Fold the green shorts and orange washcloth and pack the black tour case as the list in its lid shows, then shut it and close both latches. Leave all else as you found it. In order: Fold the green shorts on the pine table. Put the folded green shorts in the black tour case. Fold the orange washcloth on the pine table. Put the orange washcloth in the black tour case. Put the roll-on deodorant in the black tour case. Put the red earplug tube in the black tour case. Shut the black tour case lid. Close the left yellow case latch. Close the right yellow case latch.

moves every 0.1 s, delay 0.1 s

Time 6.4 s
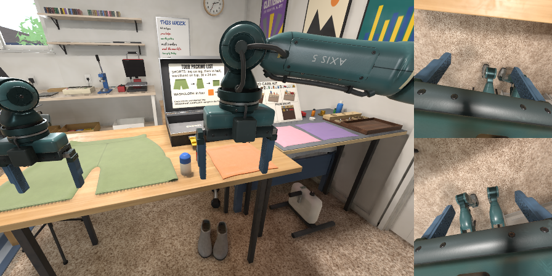C525 R514554324500600500599500516110e585511304 L408572336500600500599500516110e381529266 E491524

hold
R504502500
R511505499
R522509497
R532513496
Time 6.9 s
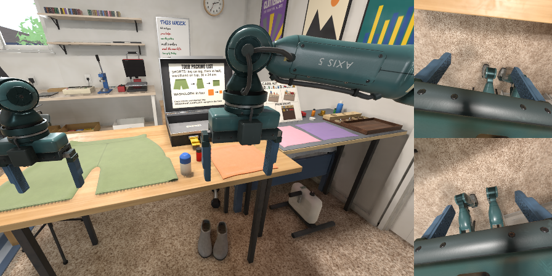C525 R519556323500600500599500516110e590513303 L408572336500600500599500516110e382529266 E491524

R537516495
R538516496
R538516496e534515481
R538516495e532515479
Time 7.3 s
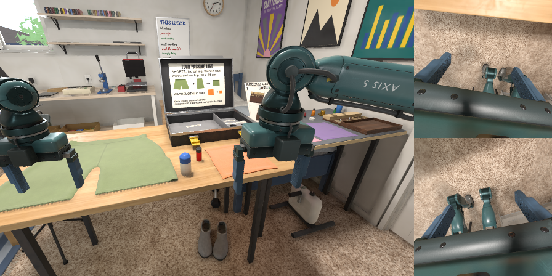C525 R535563322500600500599500516110e604520296 L408572335500600500599500516110e381529266 E491524

R538516495e530516478
R538516495
R538516496500501500500
R538516496
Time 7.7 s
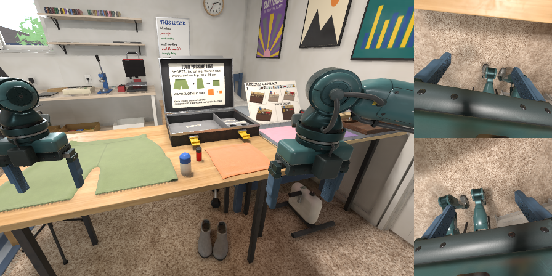C525 R549569320500600500599500516110e614525289 L408572336500600500599500516110e381529266 E491524

R538516495
R538516495
R533514496
R524511497
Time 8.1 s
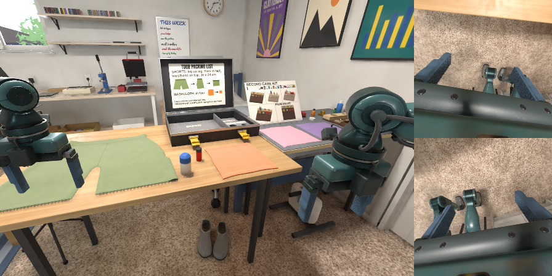C525 R565576318500600500599500515110e625535277 L408572336500600500599500516110e381529266 E491524

R514506498
hold
hold
hold
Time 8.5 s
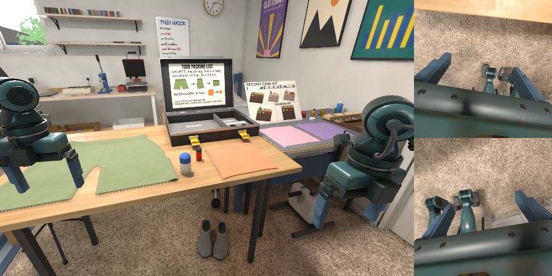C525 R570578317500600500599500516110e628539271 L408572335500600500599500516110e381529266 E491524

hold
E501503
E504520
E510550
E516584
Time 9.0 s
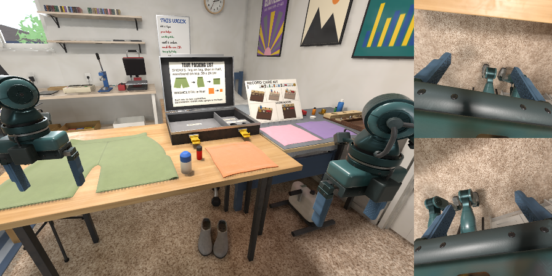C526 R571578317500600500599500515110e628538271 L409572336500600500599500515110e382528267 E492526

E521611
E524623
E523618
E519595
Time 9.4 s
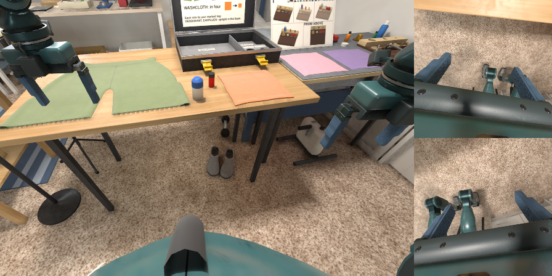C549 R577569314500600500600500507110e631529264 L417563346500600500600500507110e385520279 E496549

E512561
hold
hold
hold
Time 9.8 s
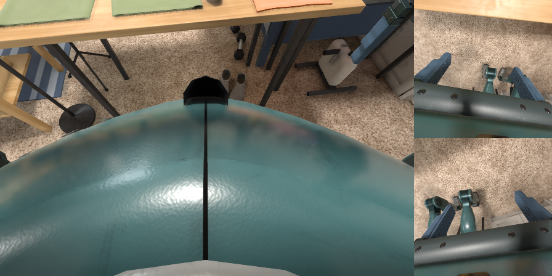C568 R583564314500600500600500501110e633524260 L425557356500600500600500501110e388514292 E500568

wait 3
E501499
E514484
E538455
E568421
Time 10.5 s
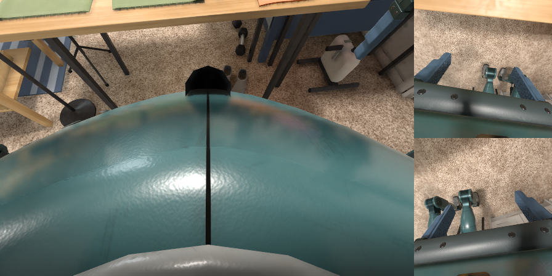C568 R584564313500600500600500499110e633524259 L427557357500600500600500499110e389514293 E501568

E592393
E603381
E597387
E575413
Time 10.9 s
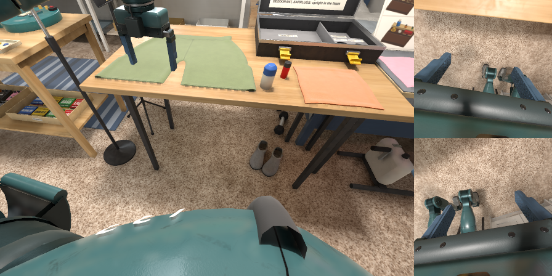C542 R607572269500600500592500461110e632532200 L479566370500600500592500461110e420522325 E523542

E545448
hold
hold
hold
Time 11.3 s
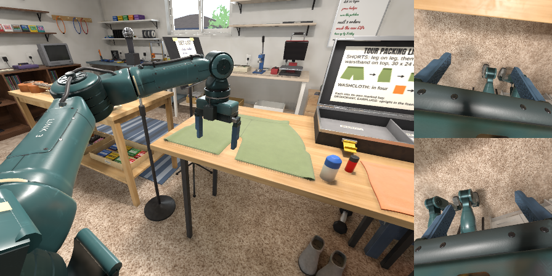C529 R613577245500600500583500444110e623537173 L507571370500600500583500444110e441527338 E535529

hold
hold
hold
R501500505500503501500 L501500497500498500500
R502499510500507502495 L503500492500496500495
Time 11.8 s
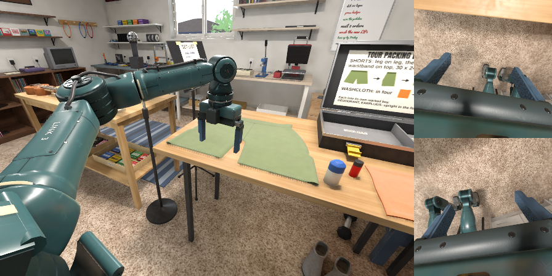C528 R613577245500600500582500443110e623537172 L509571370500600500582500443110e442527338 E535528

R503499517500511504500 L506501487500494500500
R504499522500515504493 L507501484500492500494
R505499524500517504500e504489519 L508501482500491500500
R504498524501517504497 L508501482500491500497
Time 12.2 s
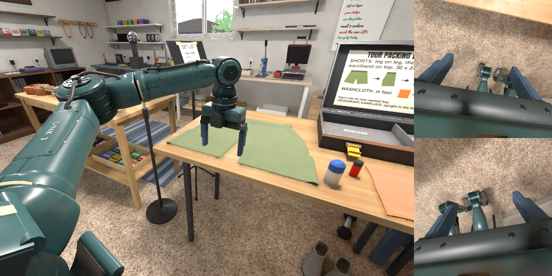C528 R614577252495600500570504428102e625535178 L511571364500600500588500452102e442527338 E535528

R504497524501517504500 L508501482500491500500
R504498525500517505497 L508501482500491500496
R505499525501516504500 L507501482500491500500
R505498525501516504496 L507501482499491500497
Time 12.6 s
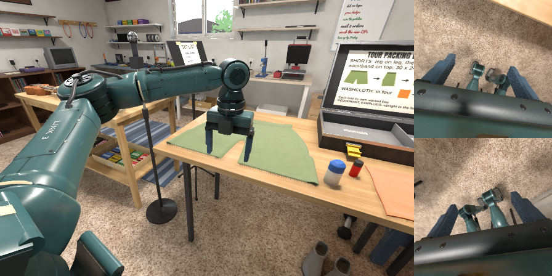C528 R616576263489599503549508413096e626531186 L515572356500600501593501464095e442527338 E535528

R505498524501517504500 L508500482499491500500
R505498525500517504497 L508501482500491500497
R504498525500517505500 L508501482500491500500
R504498525501516505497 L507501482500491499497e504494499
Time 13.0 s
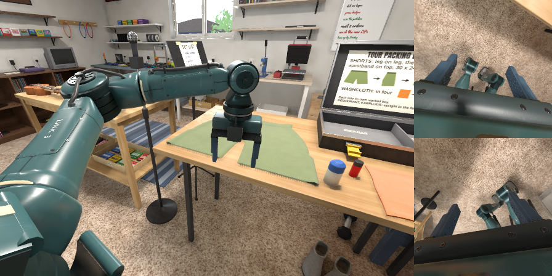C528 R618575273484598506526511404089e627530195 L518572348499600500597501477089e444526339 E535528

R505498525501517504500 L508501482500490500500
R505498525501517504497 L508501481500491500497
R505498525501517504500 L508502482500491500500
R505498525501517504497e498496518 L507501482500491500497
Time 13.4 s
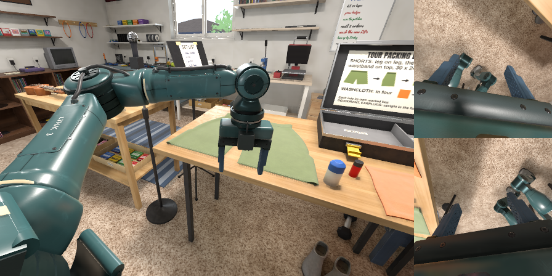C528 R620575284479597512500512401083e626529202 L521573340500600501600500491083e447524338 E535528

R505498525500516504500e497496517 L507501482499491500500
R505498525500516504497e497497519 L508501482499491500497
R505499525501517504500e497498517 L508501482500491500500
R505498524501517504497e497499517 L508501482500491500496
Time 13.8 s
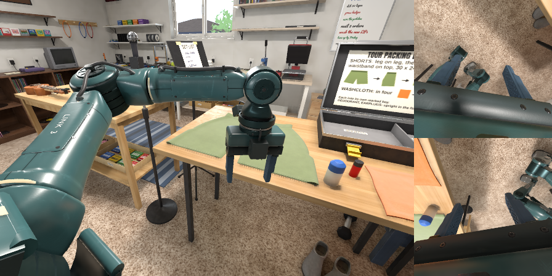C528 R622574295477596517474511404077e625527211 L525573333500600500600500505077e450522338 E535528

R506498524501517504500e497500517 L507501482500491500500
R506498526501517505496e496500518 L507501482500491500497
R506498525501516505500e495498519 L508501482500491500500
R505498525500516504497 L508501482499491500497
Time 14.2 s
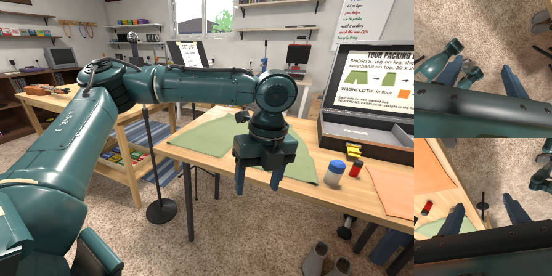C528 R625573306476594524450510414070e624527218 L528573325500600501598500519070e454520338 E535528

R505498525501517504500 L508501481500491500500
R505498525501517504497 L507501482500491499497
R506498525501517504500 L508501482500491499500
R506498525500516504497 L508501482500491500497
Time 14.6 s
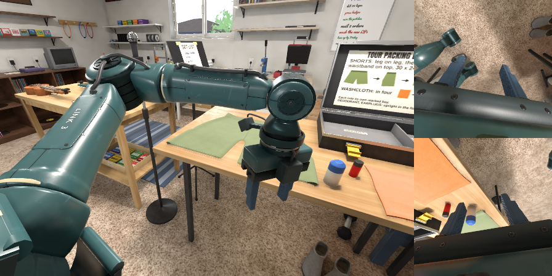C528 R627572317477592531430506429064e621527226 L531574317500600500595500532064e459518337 E535528

R506498525500517504500 L508501481500491500500
R506498524501516504500 L507501482499491500500
R505498520501513503500 L505501486499493500500
R503499514501509502500 L504501491500495500500
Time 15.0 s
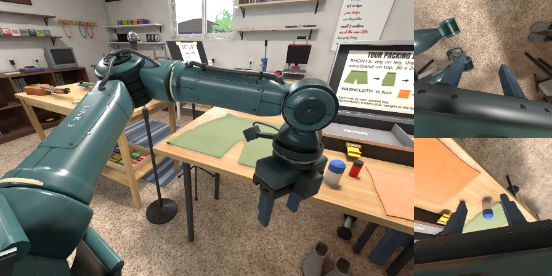C528 R630572327479591536415502447061e617528235 L535574310500600500590500544061e464516336 E535528

R501500507500505501500 L502500495
hold
L500500500
hold
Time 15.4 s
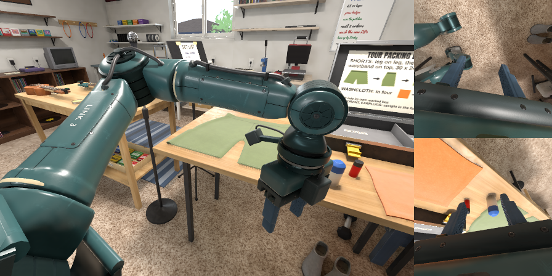C528 R630572330480591537412500453061e615528239 L536574308500600500588500547061e466516335 E535528

hold
B504502504
B511506510
R500500501 B520510517
B528515523
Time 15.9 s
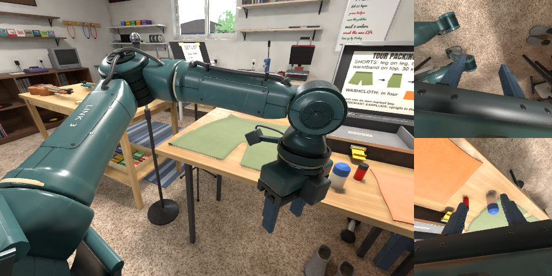C528 R630572330480591538412501453061e615528237 L536574308500600500588500547061e467516335 E535528

B535519530
B541523536
B547526542
B552529546
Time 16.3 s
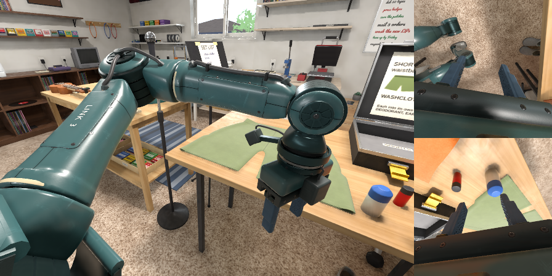C528 R630571329480591538412500453061e615528234 L536574308500600500588500547061e467516333 E535528

B556531549
B558533551
B561534554
B561535554
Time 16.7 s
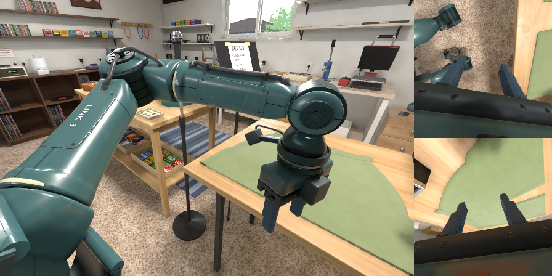C528 R630572329480591537412500453061e615528233 L536574308500600500588500547061e468516332 E535528

B561535554
B559534552
B557532550
B553530547
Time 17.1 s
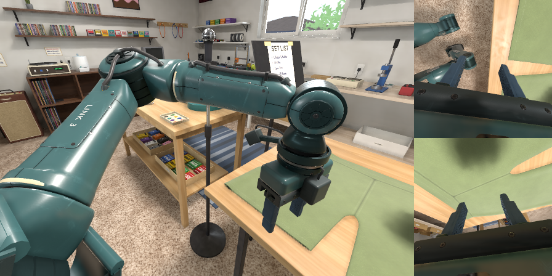C528 R630572329480591537412500453061e615528233 L536575308500600500588500547061e468516332 E535528

B550528544
B544524539
B538521534
B532517528
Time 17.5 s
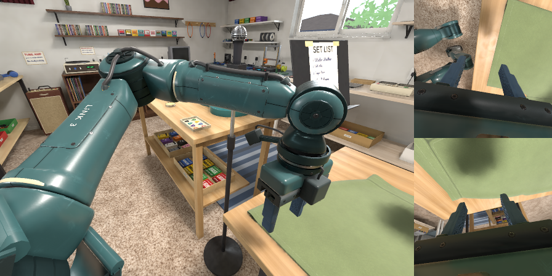C528 R630572329480591537412500453061e615528235 L536575308500600500588500547061e467516333 E535528

B525513522
B517508515
B508504507
hold
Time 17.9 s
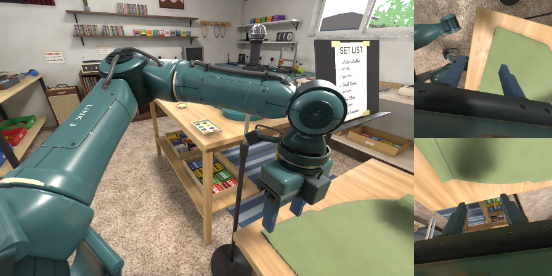C528 R630572329480591537412500453061e615528238 L536575308500600500588500547061e466516335 E535528

hold
hold
hold
hold
B505500500
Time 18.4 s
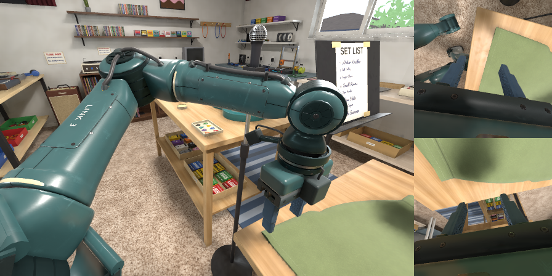C528 R630572329480591537412500453061e615528239 L536574308500600500588500547061e466516335 E535528

B518501500
B534502500
B544502500
B544502500
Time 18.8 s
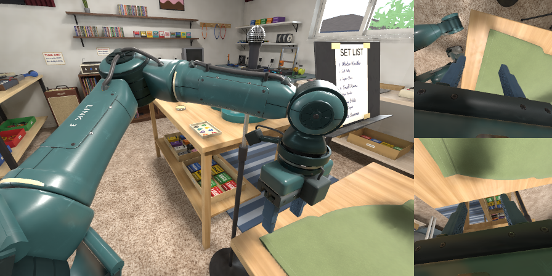C528 R630571329481591538412501453061e616528239 L536574308500600500588500547061e466516336 E535528

B533502500
B515501500
hold
hold
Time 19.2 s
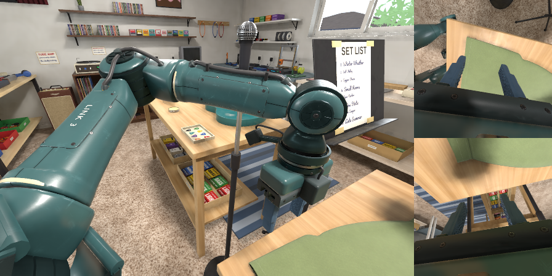C528 R630572329480591537412500453061e615528238 L536575308500600500588500547061e466516335 E535528

hold
hold
hold
hold
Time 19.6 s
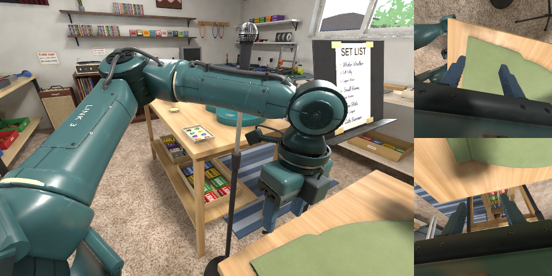C528 R630572329480591538412500453061e615528239 L536574308500600500588500547061e466516336 E535528

R501506500499500500500 L500505500
R502512499498500499500 L500511500
R503520498496500498500 L500519500
R504525497495500498500 L499524500
R505530497495500497500 L499527501
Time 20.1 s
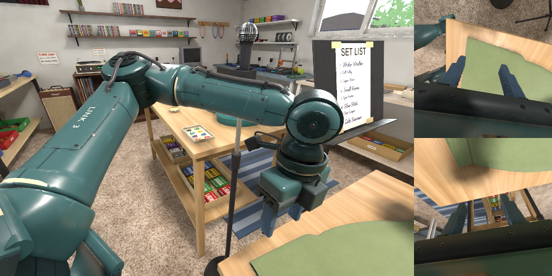C528 R631576329482592535412500453061e615529240 L536579308500600500588500547061e467518336 E535528

R505530497495500497500 L499527501
R504529497495500497500 L500527501
R504528497495500497500 L500527501
R505529497495500498500 L499527500
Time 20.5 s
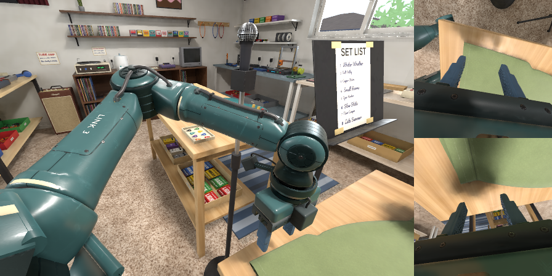C528 R633589328485595528412500453061e614534242 L535591308500600500588500547061e468523338 E535528

R505527497495500498500 L499525500e503509502
R503522498496500498500 L500521500
R502514499498500498500 L500514500
R501507499499500499500 L500507500
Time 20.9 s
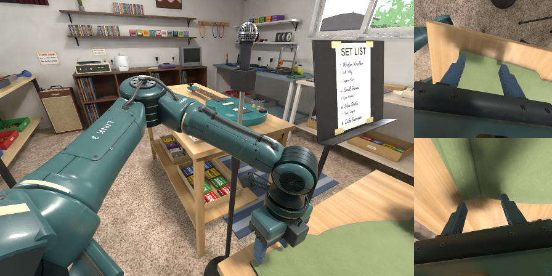C528 R635600326488597521412500453061e613539246 L535601308500600500588500547061e469528339 E535528

hold
R500500500
hold
R500501500
R500504500 L500503500
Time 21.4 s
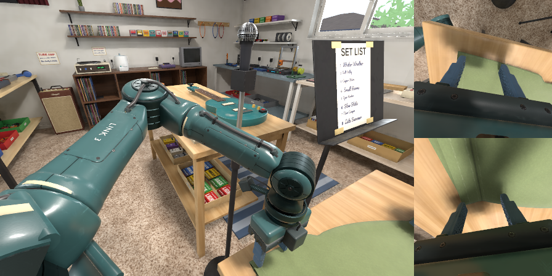C528 R635602326489597520412500453061e613540246 L535603308500600500588500547061e470529339 E535528

R500508500 L500507499
R500511500 L500509499
R500511500 L501509499
R500507500 L501506499500500500497
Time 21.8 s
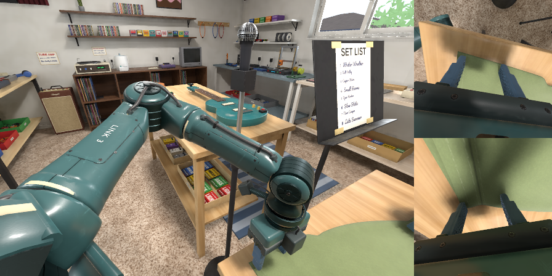C528 R635605326489597520412500453061e613541246 L535606308500600500588500547061e470530339 E535528

R500504501 L500504499
R500504501
R500504501 L500504500
R500504501 L500503500
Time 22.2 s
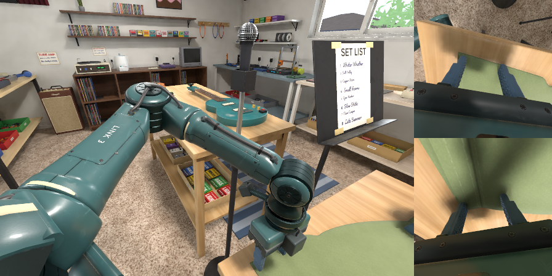C528 R635607326489597520412500453061e612543247 L535606308500600500588500547059e471531340 E535528

R500503501500500500497
R500504501500500500496
R500504500500500500490
hold
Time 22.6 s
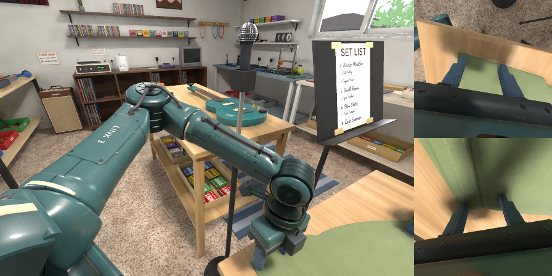C528 R635608327490597521412501453053e612543247 L535606308500600500588500547059e471531340 E535528

R500504500499500501510
hold
hold
hold
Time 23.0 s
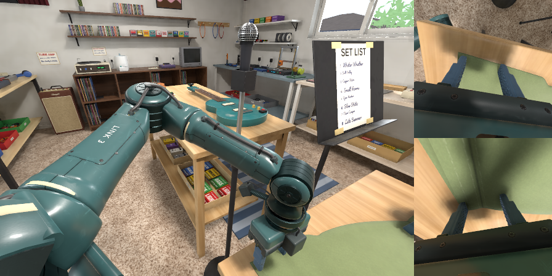C528 R635608327489597520412500453060e612543247 L535606308500600500588500547059e471531340 E535528

hold
R500504499500500500494 L501502500499500500495
R499504499
R498504498499500500490 L502503501500500500490
R497504498 L502503502
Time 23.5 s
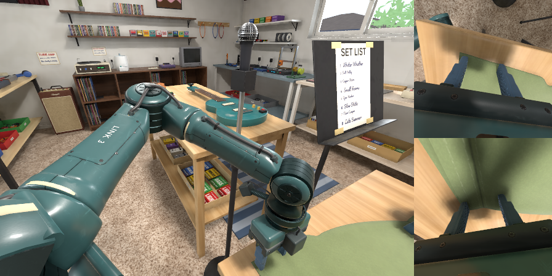C528 R635608327490597521412501453050e613543247 L536606308500600500588500547050e471531340 E535528

R497505498499500501494 L502503502500500500493
R497504498 L503503502
R497505498499500501493 L503503502500500500494
R497505498 L503503502
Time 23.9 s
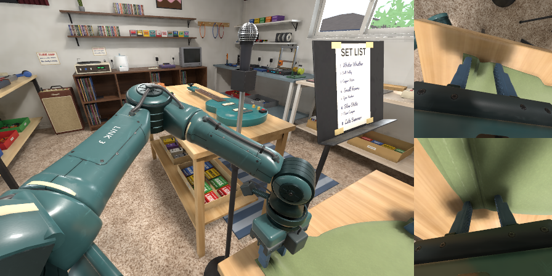C528 R634608326490597520412500453038e613543246 L537606309500600500588500547037e471531340 E535528

R497505498500500501494 L502503501500500500494
R497505498 L503503502
R497505498499500501494 L503503502500500500493
R496505498
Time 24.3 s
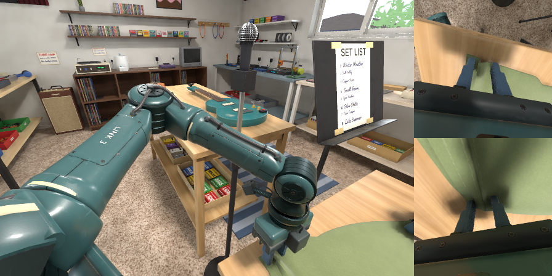C528 R633608326490597521412501453024e614542244 L538606309500600499588500547024e472531340 E535528

R496504498499500500493 L502503502501500500494
R496505498 L503503502
R497505498499500501494 L503503502500500501494
R497505498 L503504502
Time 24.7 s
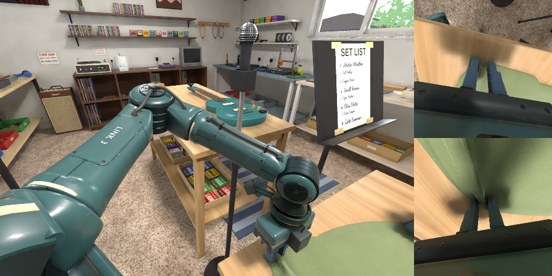C528 R632608325490597521412501453014e615542244 L539606310500600500588500547014e473531339 E535528

R497505498499500501495 L502503502500500500495
R496505498 L502503502
R497505498 L502503502
R497505498 L503503502
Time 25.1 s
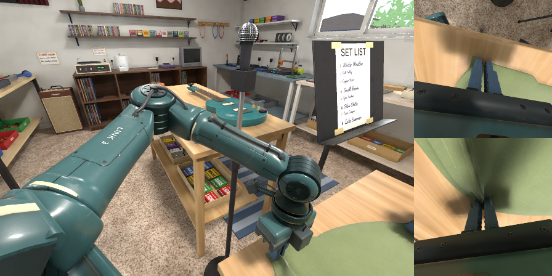C528 R631608325490597521412501453007e615541243 L540606310500600500588500547006e473532339 E535528

R497505498
hold
L501503501
hold
hold
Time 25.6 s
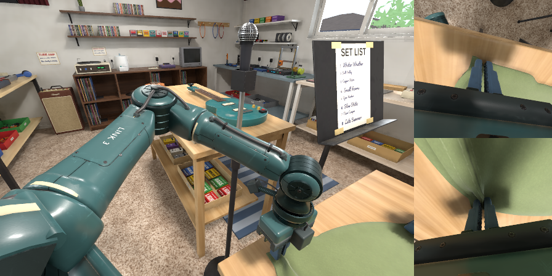C528 R630608324490597521412501453007e616541242 L540606311500600500588500547006e474532339 E535528

hold
R499500498 L501498500
R499495497 L502491499
R500489496 L503481496500500500495
R500486496500499501495 L503473494
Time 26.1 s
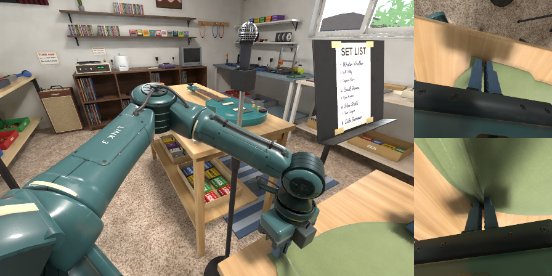C528 R630606323489597520412500453006e616540241 L541604310500600500588500547006e474531339 E535528

R501487497 L504471492
R501491498501500501500 L505472492
R500493499 L506473490
R500493499501500501500 L507472488
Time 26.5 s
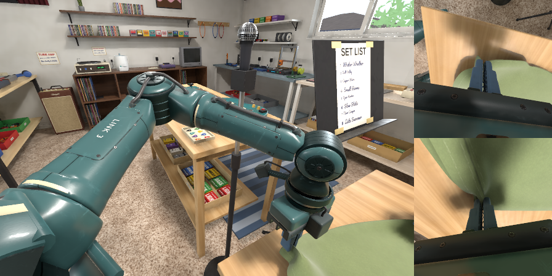C528 R630601322488597521412499453004e617538239 L543591307500600500588500547004e475526337 E535528

R500494499501500501500 L508473487e510482491
R501495498502500501500 L508474486e510483491
R501495498 L508475484
R501494499501500501500 L509477483
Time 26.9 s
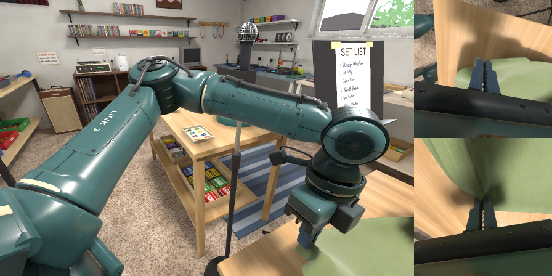C528 R631599322487596523412499453004e618537238 L546580301500600500588500547004e478519334 E535528

R500494499501500501500 L510479482
R501494498 L510481481
R501494497501500500500 L511483480
R501494497502500500500 L511484479
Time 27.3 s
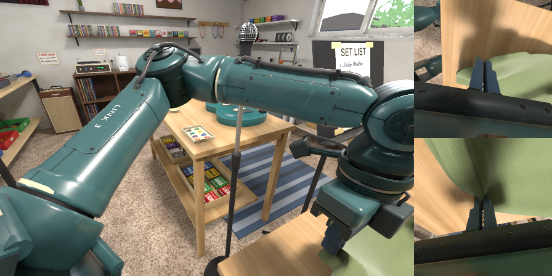C528 R631596321486596524412499452004e618536236 L550571293500600500588500547004e484514330 E535528

R502494497502500501500 L512485476
R502494498 L513486476
R502495498 L510490481
R501497499501500500500 L507494486
